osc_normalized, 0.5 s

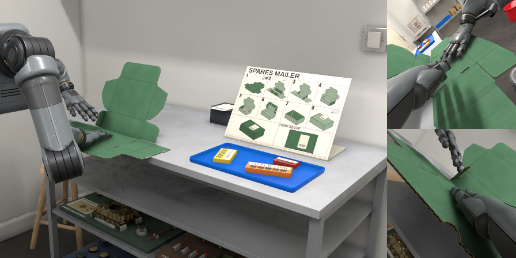R 407 -15 751, 39 12 -91, 85 33 40, 28, tips 58 103 74, 33 143 96, 6 153 101, -22 144 97. L 492 190 824, 1 -11 -99, 1 99 -11, 29, tips 58 -103 74, 33 -143 96, 6 -153 102, -22 -144 97. Base. Camera -570 -1277 1307, 75 60 -28, 63 -78 2

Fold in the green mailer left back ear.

[0.000, 0.000, 0.000, 0.000, 0.000, 0.000, 0.73, 0.000, 0.000, 0.000, 0.000, 0.000, 0.000, 0.000, 0.000, 0.000, 0.000, 0.000, 0.000, 0.228, -0.228, -0.040, 0.000, 0.000, 0.000, 0.41, 0.000, 0.000, 0.000, 0.000, 0.000, 0.000, 0.000, 0.000, 0.000, 0.000, 0.004, 0.009, 0.000, 0.000, 0.000]
